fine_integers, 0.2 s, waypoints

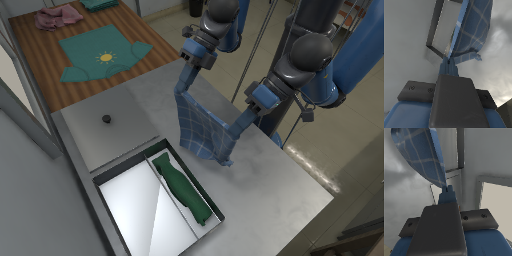R 467 -97 286, 64 -1 -77, 77 -9 64, 2. L 478 101 286, 61 -20 -77, -79 -6 -61, 4. Base. Camera 787 235 729, -43 -39 -81, -69 72 2
46688,-9725,28553,19129,17375,6741,199,47765,10071,28635,-18935,19154,-8656,378,0,0,0

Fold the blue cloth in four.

46832,-9586,30353,19663,16292,7080,0,49755,10599,30435,-17496,19612,-8484,0,-35,-57,-2
